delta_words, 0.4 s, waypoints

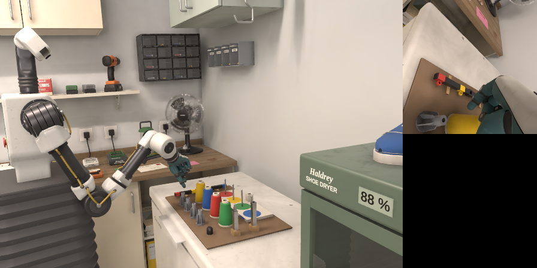R -92 446 1318, 37 93 1, 2 -2 100, 27, tips 15 18 125, 15 77 126, 6 43 74, -10 40 66, -22 40 60. Base. Camera 545, -1 19 98, 100 4 0

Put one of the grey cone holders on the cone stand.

R left 10 down 15 away 1 tipnear 1 ccw 8 tipright 3 close 20t501510498i501489499m500501500r500500499l500500500 B500500500
